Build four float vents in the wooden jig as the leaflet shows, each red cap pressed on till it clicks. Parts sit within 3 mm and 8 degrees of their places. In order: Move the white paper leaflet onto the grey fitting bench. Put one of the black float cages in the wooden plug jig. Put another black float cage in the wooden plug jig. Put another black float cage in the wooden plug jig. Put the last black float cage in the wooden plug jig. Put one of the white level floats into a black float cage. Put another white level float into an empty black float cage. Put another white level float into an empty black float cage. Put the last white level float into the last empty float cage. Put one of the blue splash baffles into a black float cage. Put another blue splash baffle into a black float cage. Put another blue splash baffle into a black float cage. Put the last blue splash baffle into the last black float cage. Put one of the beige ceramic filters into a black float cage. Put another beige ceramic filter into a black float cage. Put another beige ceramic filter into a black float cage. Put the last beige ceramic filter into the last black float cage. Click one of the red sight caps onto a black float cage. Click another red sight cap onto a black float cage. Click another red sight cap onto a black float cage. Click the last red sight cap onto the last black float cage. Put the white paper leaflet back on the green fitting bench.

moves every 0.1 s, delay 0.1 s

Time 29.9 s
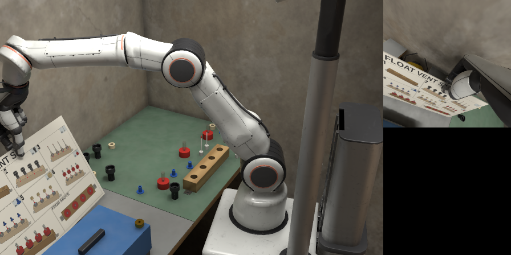C530 R375673522524596487416527547000t522557676i523576678m509564589r486561579l469560572e493604512

hold
R501499501
hold
R501500501t503511497i502490497
Rt501504499i501497499
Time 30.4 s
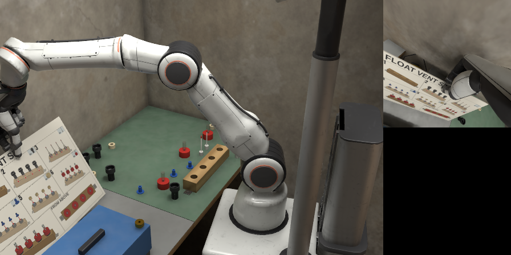C530 R373674523523596487416526548000t522557676i523576678m509564589r486561579l469560572e493604512

R502499500t500499500i500500499
Rt500498500i500500499
Rt500497500i499501500
Rt500497500i499502500
Rt500494500i499506500m500499502r500499502l500499502
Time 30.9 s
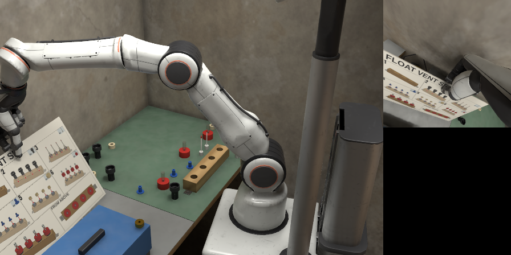C530 R374674523523597487416526548000t522554676i523579679m509564589r486561579l469560572e493604512

Rt500489500i499512499m500500503r500496504l500500504
Rt500485500i498519498m500499507r500497509l500498505
Ri499515499m500498512r500499506l501497508
Ri499506500r500500504
Ri500499501m499502505r500500503l500500504
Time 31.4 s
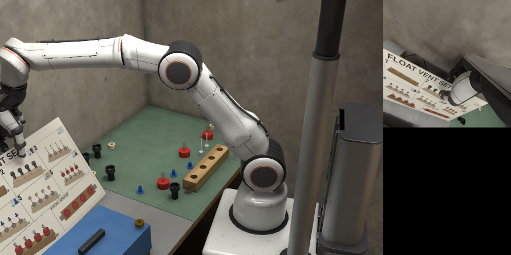C530 R374674523523597487416526548021t521538676i521599677m509562601r486558588l469556581e493604512

Ri500497501m499500503r500500503l501500503
Rm500500503r500500503
Ri500498500m500499504r500500503
Rr500500503l500499501
hold
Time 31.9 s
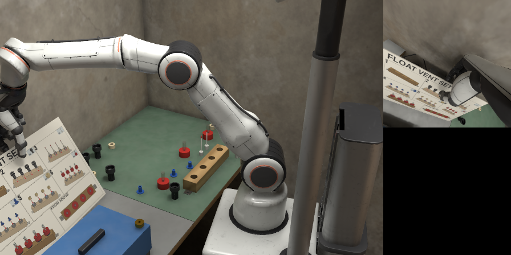C530 R374674523523597487416526548020t521538676i522596678m509562605r486557592l470556584e493604512

hold
hold
R502499501l501500500
R502499502
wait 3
R501490501
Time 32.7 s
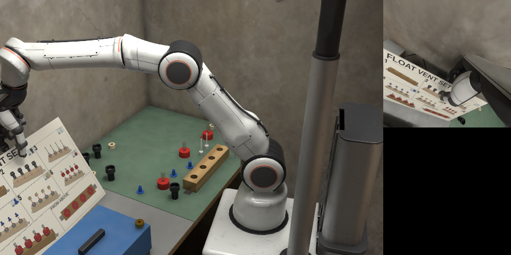C530 R374674523523597487416526548020t521538676i522596678m509562605r486557594l470555585e493604512

R502481501
R502471501
R502467500
R501470500
R501479500
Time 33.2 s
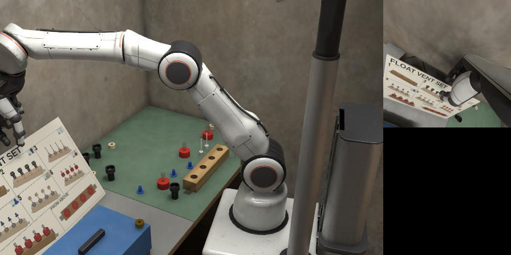C530 R374661524522597487416526548020t521538676i522596678m509562605r486557594l470555585e492605512

R501489500
hold
hold
hold
R502499501 B499500500
B492502500
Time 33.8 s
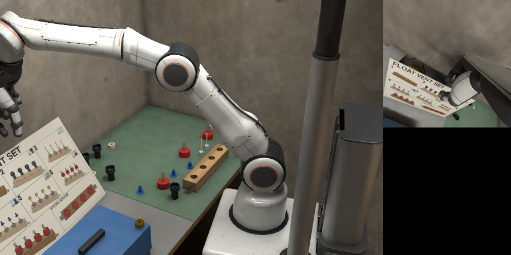C530 R374658523523597487416526548020t521538676i522596678m509562605r486557594l470555585e491606512

B478506500
B464510500
B453512500
B447513500
B447514500
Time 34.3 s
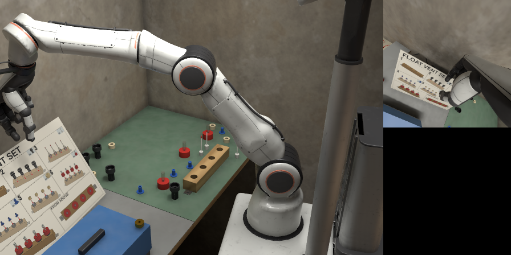C530 R389657514523596487416526548020t521538676i522596678m509562605r486557594l470555585e510605502

B451513500
B462510500
B475506500
hold
hold
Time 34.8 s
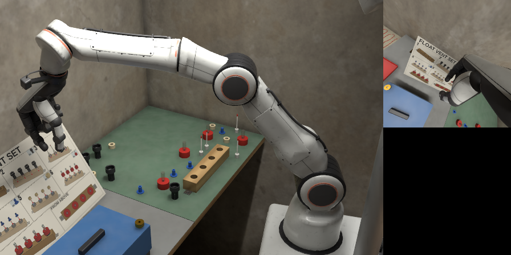C530 R408657503522597487416526548020t521538676i522596678m509562605r486557594l470555585e525605492

hold
hold
hold
R507493506t500496500i500503500
R511490515500500501500t500495500i500505500
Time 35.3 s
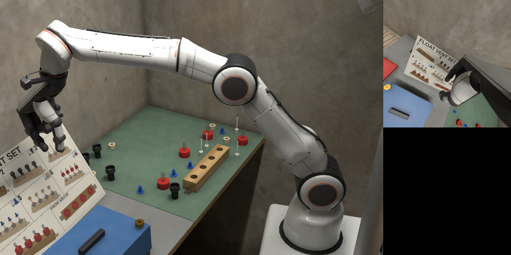C530 R407658504523597487416526548020t521538676i522596678m509562605r486557594l470555585e525605493

R518491528
R522496538501500502500
R523499545501500502500
R520501547502500502500
R516505548502500502500
